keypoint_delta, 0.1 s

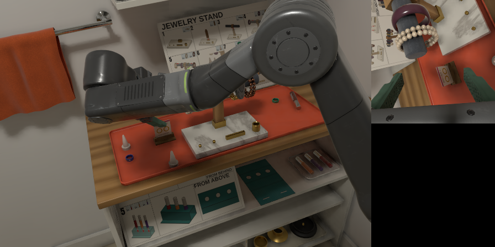R -112 411 697, 33 73 59, 2 62 -78, 91. Base. Camera 569, -6 56 83, 99 11 0

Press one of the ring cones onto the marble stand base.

R492499513493530487468513476 B500500500
